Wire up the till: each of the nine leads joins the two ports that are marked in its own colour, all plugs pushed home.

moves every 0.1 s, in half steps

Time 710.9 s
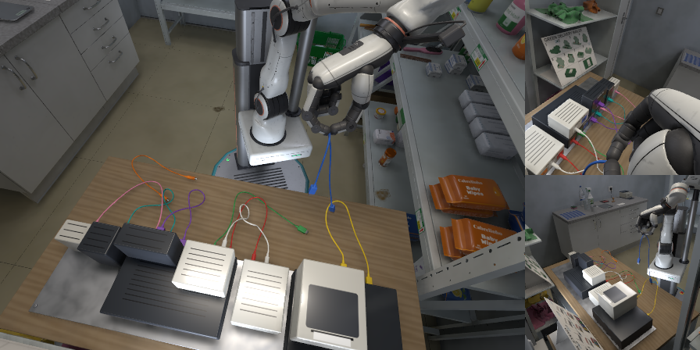C555 R540600344500594465400500501000t524556655i527575658m509563593r486559583l469558575e524587450

hold
hold
hold
hold
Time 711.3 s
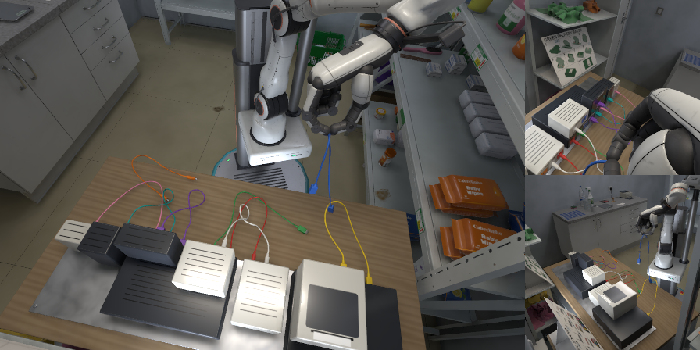C555 R539600344500594465400500501000t524556655i527575658m509563594r486559583l469558575e524587450

hold
hold
hold
hold
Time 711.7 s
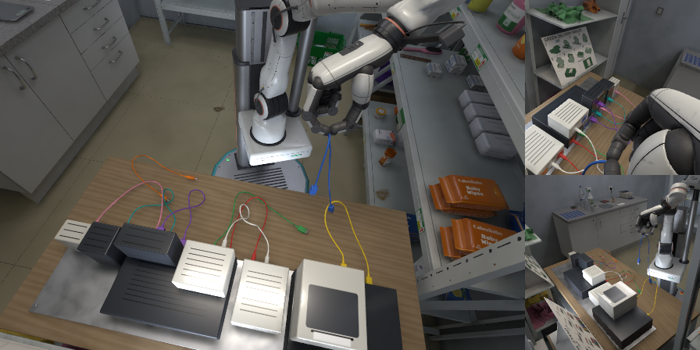C555 R539600344500594465400500501000t524556655i527575658m509563594r486559583l469558575e524587450

hold
hold
hold
hold
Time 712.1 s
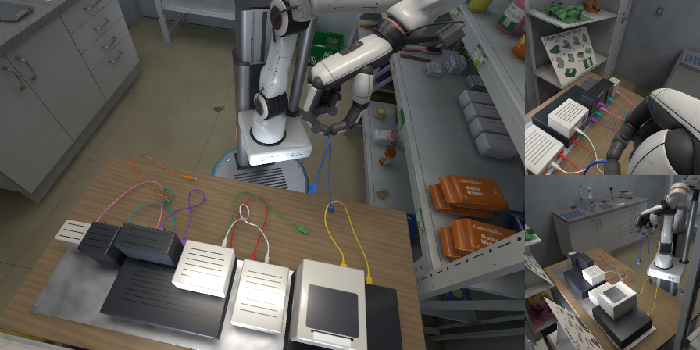C555 R539600344500594465400500501000t524556655i527575658m509563594r486559583l469558575e524587450

hold
hold
hold
hold
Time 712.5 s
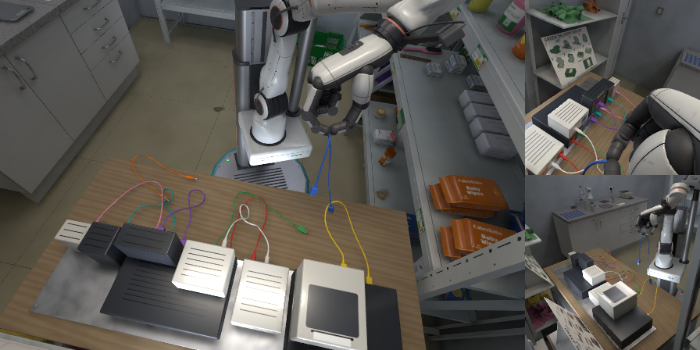C555 R539600344500594465400500501000t524556655i527575658m509563594r486559583l469558575e524587450

hold
hold
hold
hold
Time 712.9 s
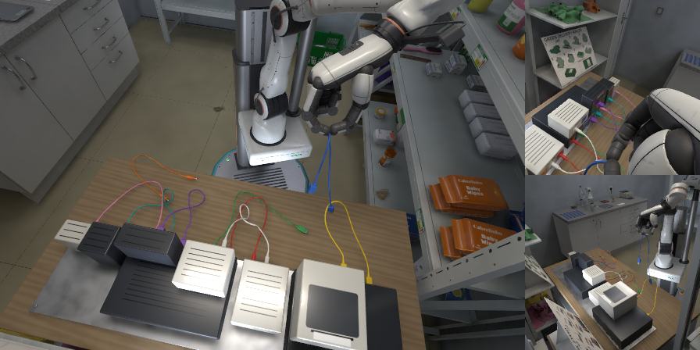C555 R539600344500594465400500501000t524556655i527575658m509563594r486559583l469558575e524587450

hold
hold
hold
hold
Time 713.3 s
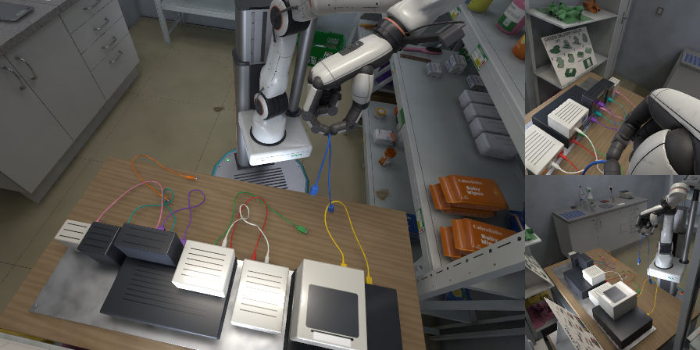C555 R539600344500594465400500501000t524556655i527575658m509563594r486559583l469558575e524587450

hold
hold
hold
hold
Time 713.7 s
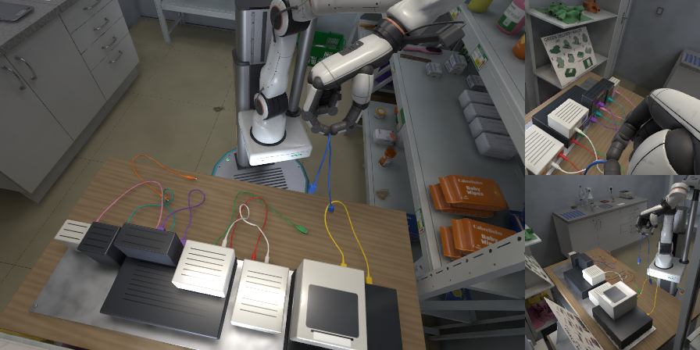C555 R539600344500594465400500501000t524556655i527575658m509563594r486559583l469558575e524587450

hold
hold
hold
hold
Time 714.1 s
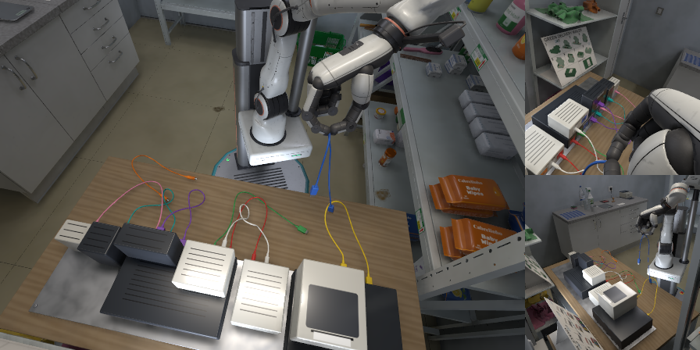C555 R539600344500594465400500501000t524556655i527575658m509563594r486559583l469558575e524587450

hold
hold
hold
hold
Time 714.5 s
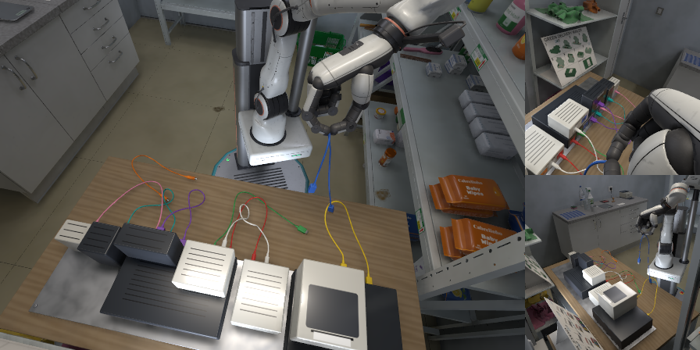C555 R539600344500594465400500501000t524556655i527575658m509563594r486559583l469558575e524587450

hold
hold
hold
hold
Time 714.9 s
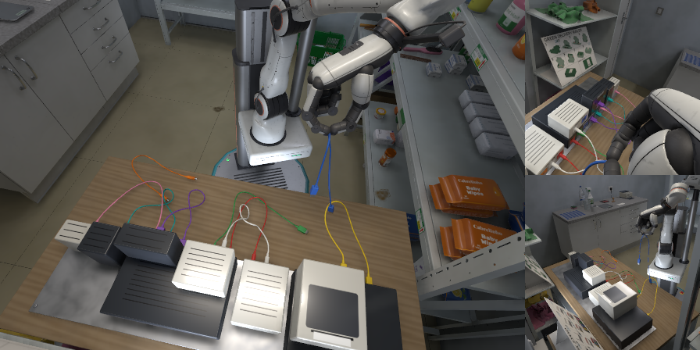C555 R539600344500594465400500501000t524556655i527575658m509563594r486559583l469558575e524587450

hold
hold
hold
hold
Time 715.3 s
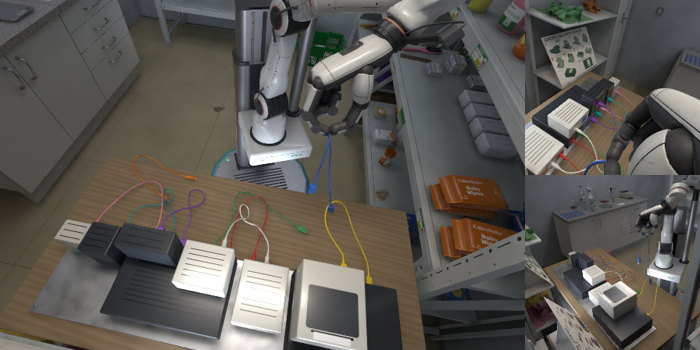C555 R539600344500594465400500501000t524556655i527575658m509563594r486559583l469558575e524587450

hold
hold
hold
hold
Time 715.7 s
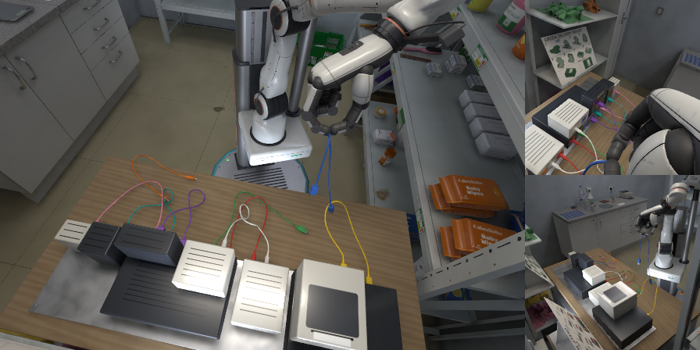C555 R539600344500594465400500501000t524556655i527575658m509563594r486559583l469558575e524587450

hold
hold
hold
hold
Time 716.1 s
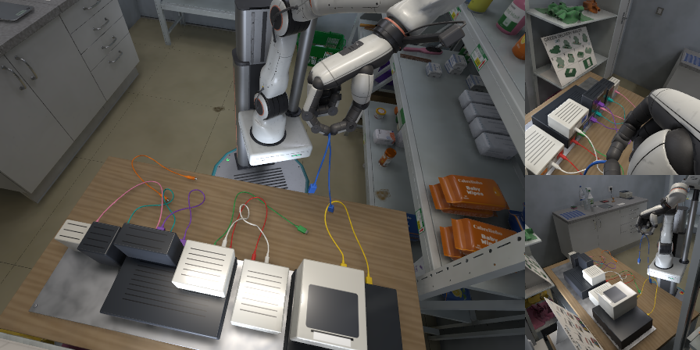C555 R539600344500594465400500501000t524556655i527575658m509563594r486559583l469558575e524587450

hold
hold
hold
hold
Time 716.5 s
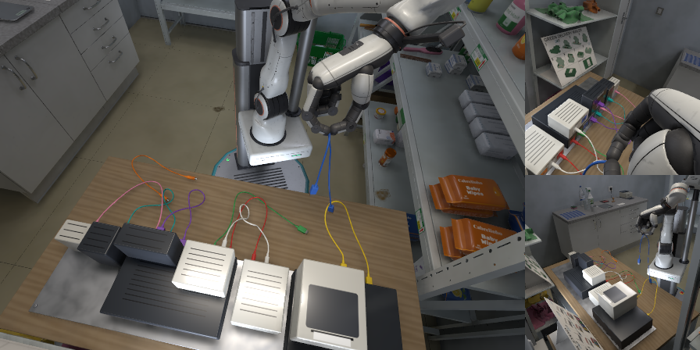C555 R539600344500594465400500501000t524556655i527575658m509563594r486559583l469558575e524587450

hold
hold
hold
hold
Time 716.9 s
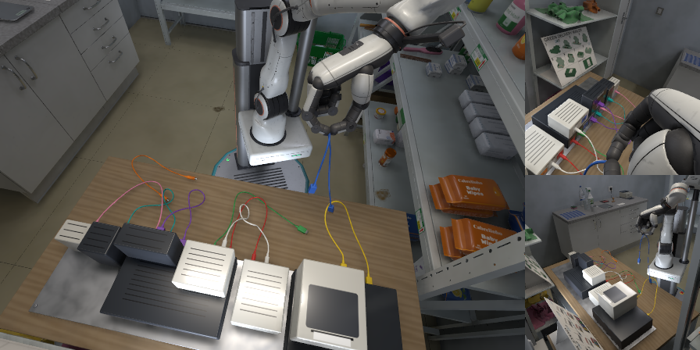C555 R539600344500594465400500501000t524556655i527575658m509563594r486559583l469558575e524587450

hold
hold
hold
hold
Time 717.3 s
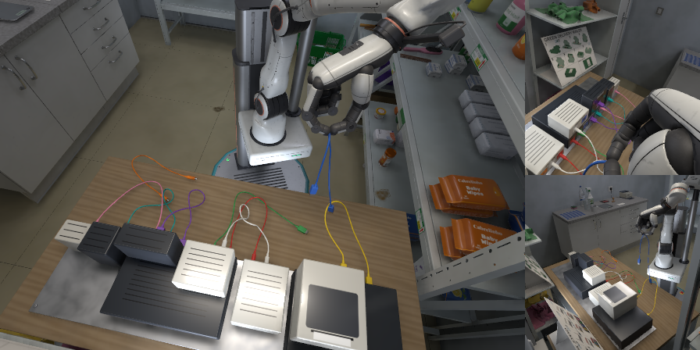C555 R539600344500594465400500501000t524556655i527575658m509563594r486559583l469558575e524587450

hold
hold
hold
hold
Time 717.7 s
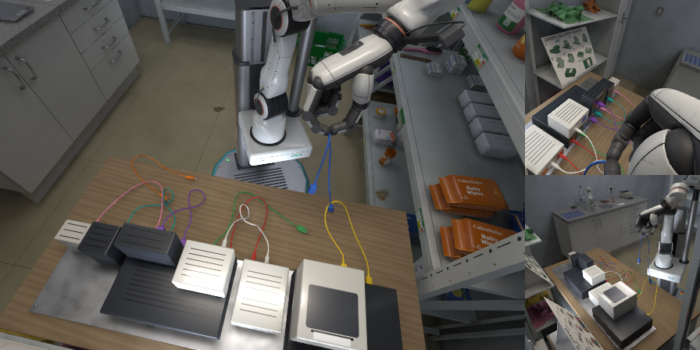C555 R539600344500594465400500501000t524556655i527575658m509563594r486559583l469558575e524587450

hold
hold
hold
hold
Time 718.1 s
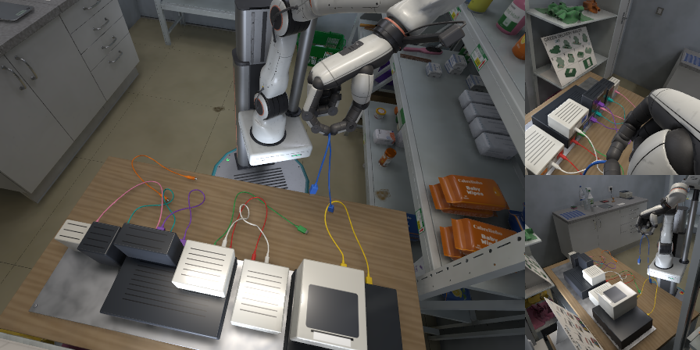C555 R539600344500594465400500501000t524556655i527575658m509563594r486559583l469558575e524587450

hold
hold
hold
hold
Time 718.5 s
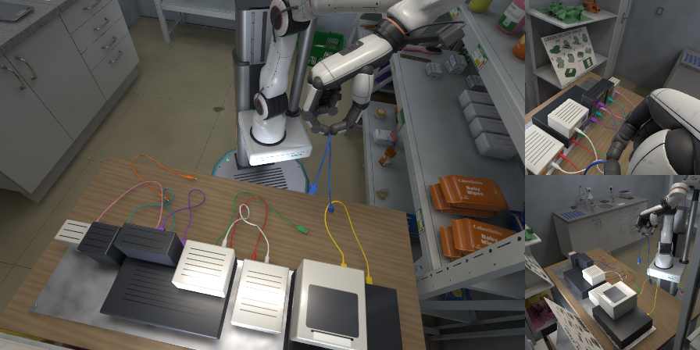C555 R539600344500594465400500501000t524556655i527575658m509563594r486559583l469558575e524587450

hold
hold
hold
hold
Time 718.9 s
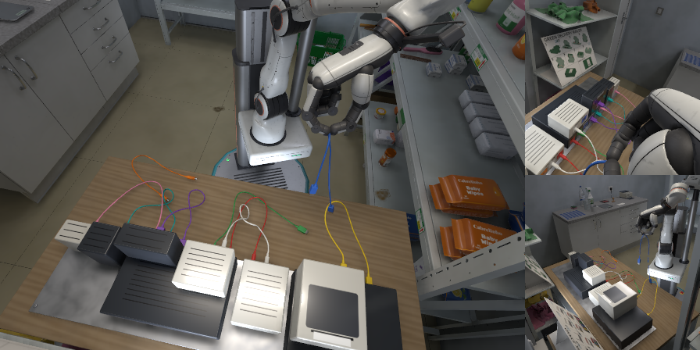C555 R539600344500594465400500501000t524556655i527575658m509563594r486559583l469558575e524587450

hold
hold
hold
hold
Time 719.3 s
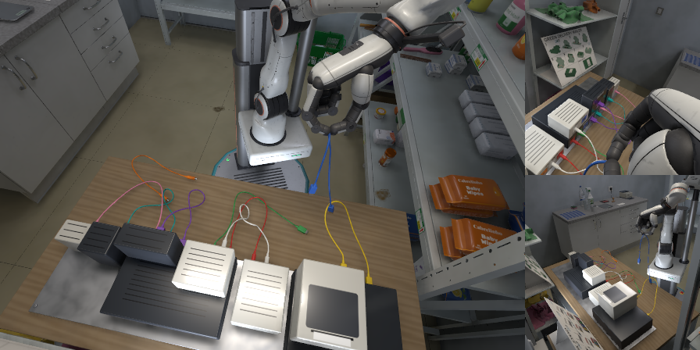C555 R539600344500594465400500501000t524556655i527575658m509563594r486559583l469558575e524587450

hold
hold
hold
hold
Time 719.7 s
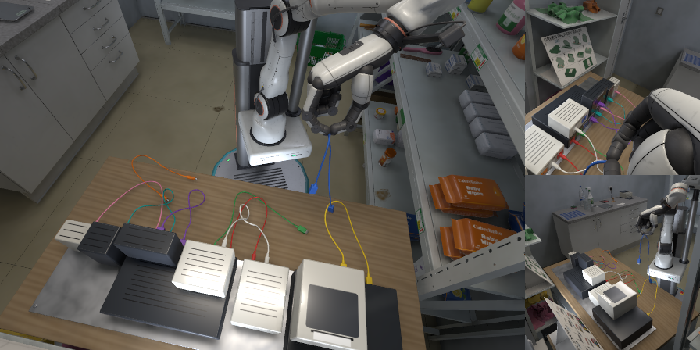C555 R539600344500594465400500501000t524556655i527575658m509563594r486559583l469558575e524587450

hold
hold
R511498495500498500500
R525498488
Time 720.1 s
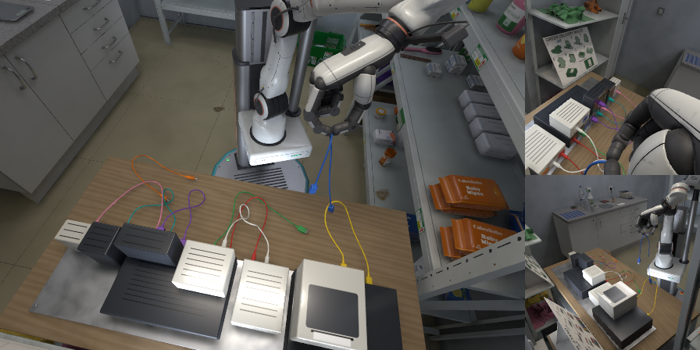C555 R541600343500594465400500500000t524556655i527575658m509563594r486559583l469558575e524587449

R538500482497498499500
R546498479497496499500
R549496477497494499500i500495497m500500499
R551496476496496498500t501506497m500500498r500501499l501501499
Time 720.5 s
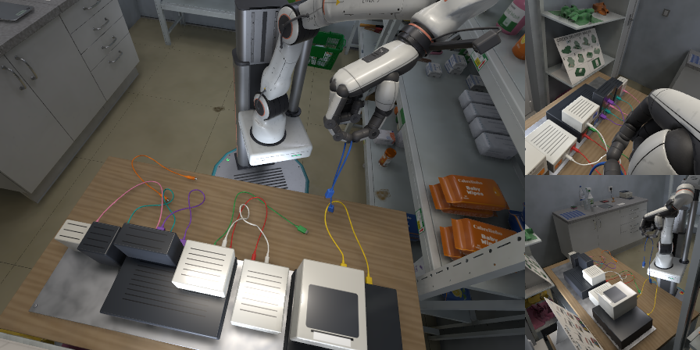C555 R552599338501593464400500497000t524556655i526575658m509563593r486559583l469558575e530589443

R549496477494496499500i501494496m500500497r500501498l500501498
R549496477t501507497i501493496m500501497r500501497l500501498
R549496477497496499500
R549498477496494498500t501508497r500501498
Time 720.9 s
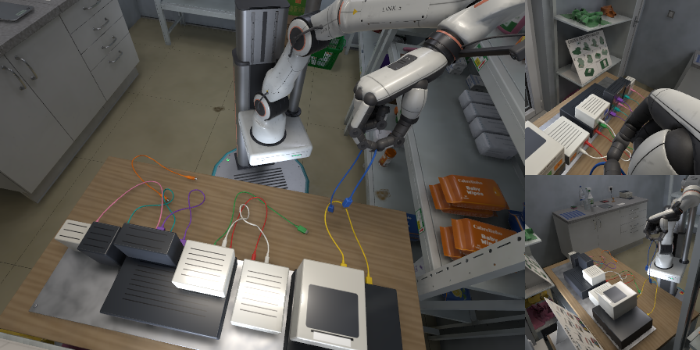C555 R563599333502593462400500495000t524556655i526575657m510564590r486561580l469559573e538592435

R549496479494494499500t501508496m500500499l501501499
R549496479494496499500
R538496482
R525496488497498499500
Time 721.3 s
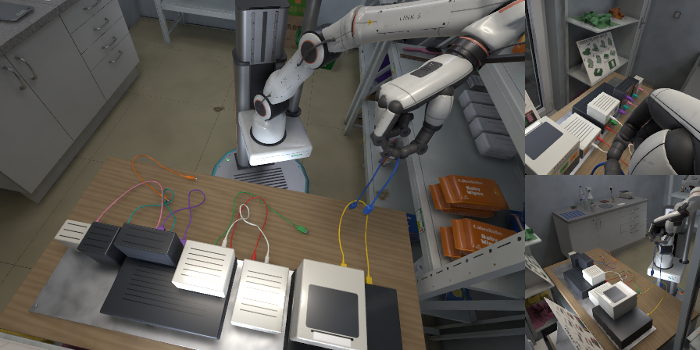C555 R572599328502592460400500493000t524557655i526575658m510564589r486561579l469560572e546597428

R511496495
R500496500499498498500
hold
hold
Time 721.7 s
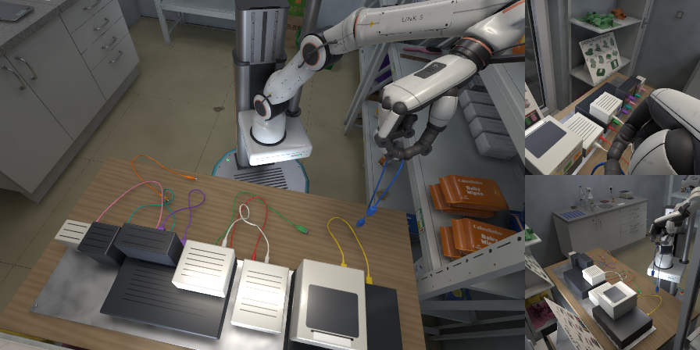C555 R573599328503591460400500492000t524557655i526575658m510564589r486561579l469560572e547598427

hold
hold
hold
hold
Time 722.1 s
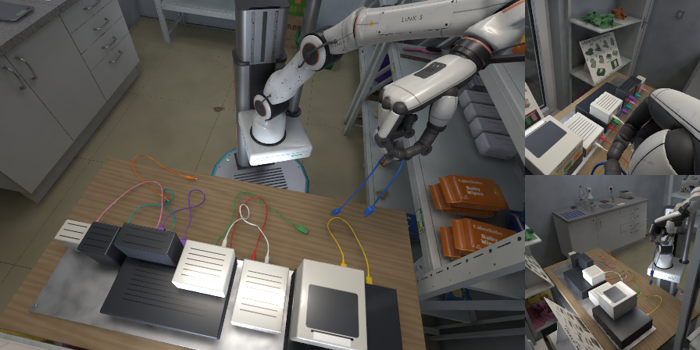C555 R574599328503591460400500492000t524557655i526575658m510564589r486561579l469560572e547598427

hold
hold
hold
hold
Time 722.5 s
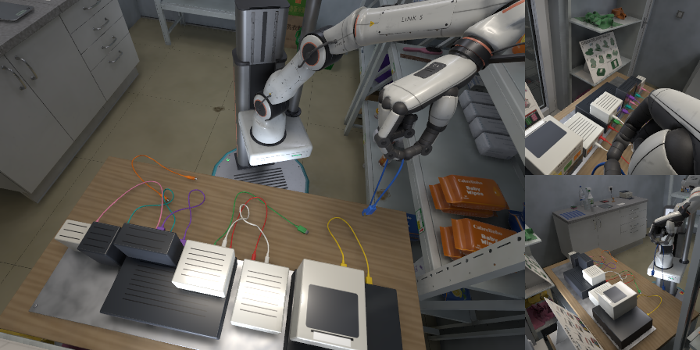C555 R574599328503591460400500492000t524557655i526575658m510564589r486561579l469560572e547598427

hold
hold
hold
hold
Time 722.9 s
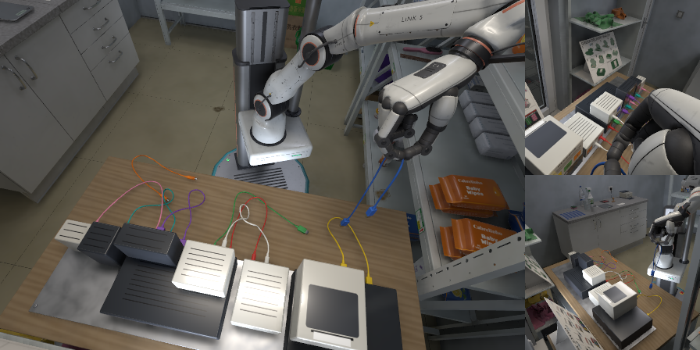C555 R573599328503591460400500492000t524557655i526575658m510564589r486561579l469560572e547598427

hold
hold
hold
hold
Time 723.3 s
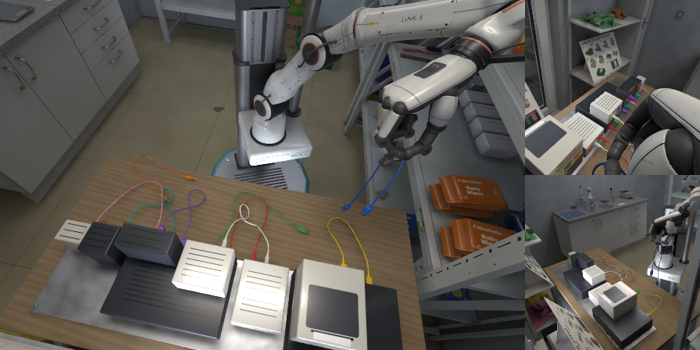C555 R573599328503591460400500492000t524557655i526575658m510564589r486561579l469560572e547598427

hold
hold
hold
hold
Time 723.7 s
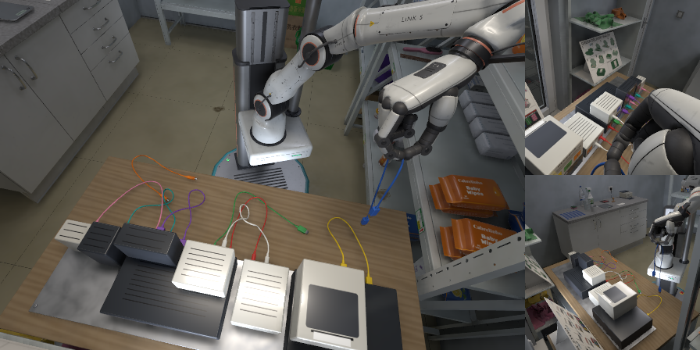C555 R573599328503591460400500492000t524557655i526575658m510564589r486561579l469560572e547598427

hold
hold
hold
hold
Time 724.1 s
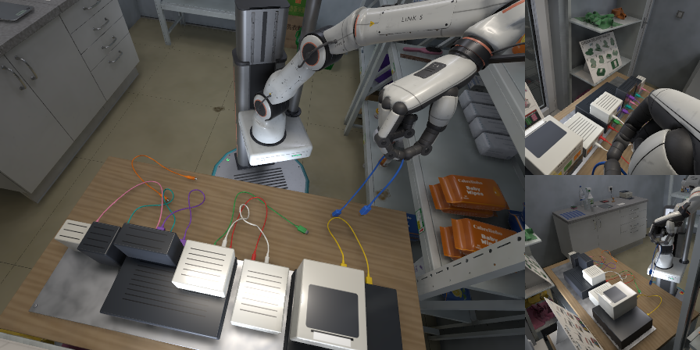C555 R573599328503591460400500492000t524557655i526575658m510564589r486561579l469560572e547598427

hold
hold
hold
hold
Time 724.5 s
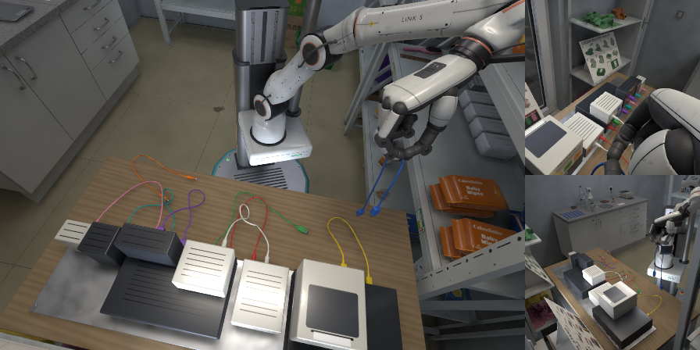C555 R574599328503591460400500492000t524557655i526575658m510564589r486561579l469560572e547598427

hold
hold
hold
hold
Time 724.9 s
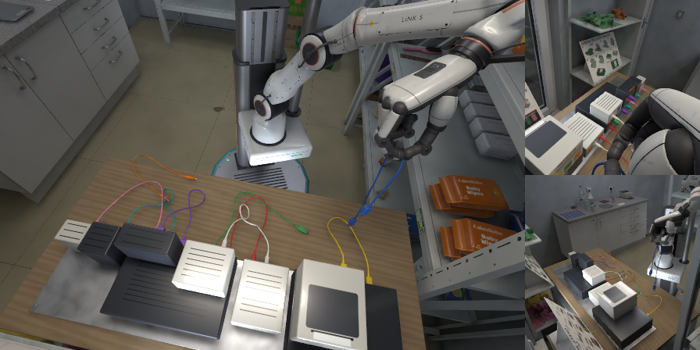C555 R573599328503591460400500492000t524557655i526575658m510564589r486561579l469560572e547598427

hold
hold
hold
hold
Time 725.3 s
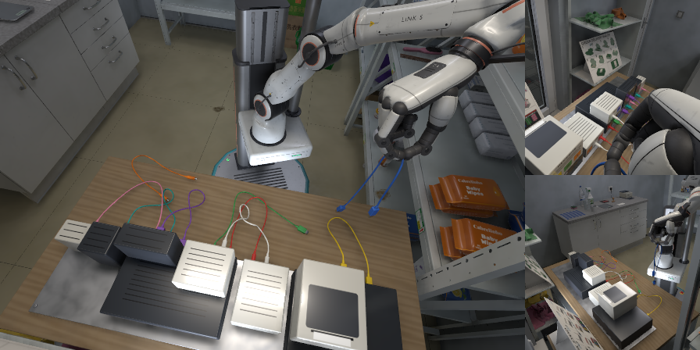C555 R573599328503591460400500492000t524557655i526575658m510564589r486561579l469560572e547598427

hold
hold
hold
hold
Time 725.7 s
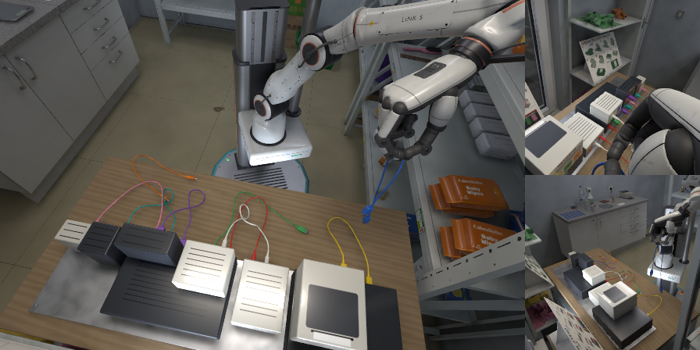C555 R574599328503591460400500492000t524557655i526575658m510564589r486561579l469560572e547598427

hold
hold
hold
hold
